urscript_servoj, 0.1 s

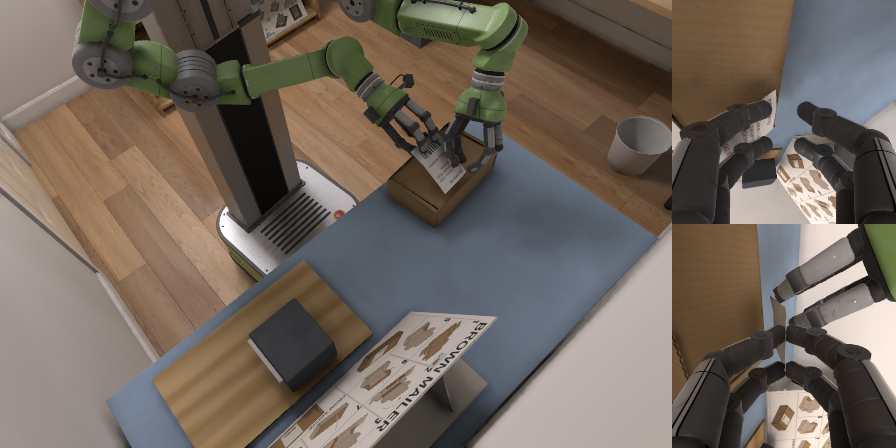R joints -54 -36 76 55 -39 -70 87, 515 83 145, 91 1 -41, 41 1 91, 0, tips 19 -4 146, 18 8 147, -18 7 146, -18 -5 146. L joints 5 -4 74 31 66 -109 -143, 601 111 129, 22 -50 -84, 98 11 19, 21, tips 18 18 146, 18 -18 146, -18 -18 147, -18 18 147. Torso joints 738. Base. Camera 893 -480 939, -41 32 -85, 72 69 -9
servoj([-0.9389, -0.6223, 1.3214, 0.9513, -0.6790, -1.2188, 1.5179]) # right
rq_move(255) # right
set_thumb([0.019, -0.004, 0.146]) # right
set_index([0.018, 0.008, 0.147]) # right
set_middle([-0.018, 0.007, 0.146]) # right
set_ring([-0.018, -0.005, 0.146]) # right
servoj([0.0823, -0.0716, 1.2994, 0.5493, 1.1521, -1.9023, -2.4969]) # left
rq_move(213) # left
set_thumb([0.018, 0.018, 0.146]) # left
set_index([0.018, -0.018, 0.146]) # left
set_middle([-0.018, -0.018, 0.147]) # left
set_ring([-0.018, 0.018, 0.147]) # left
set_torso([0.738])
set_base([0.000, 0.000, 0.0000])

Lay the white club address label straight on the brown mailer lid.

servoj([-0.9630, -0.5448, 1.2598, 0.8943, -0.7145, -1.2233, 1.5917]) # right
set_thumb([0.019, 0.005, 0.142]) # right
set_index([0.018, -0.006, 0.140]) # right
set_middle([-0.018, -0.005, 0.140]) # right
set_ring([-0.018, 0.006, 0.140]) # right
servoj([0.0674, -0.0791, 1.2908, 0.5579, 1.1390, -1.8825, -2.4987]) # left
set_ring([-0.018, 0.017, 0.146]) # left
set_base([0.000, 0.000, 0.0002])
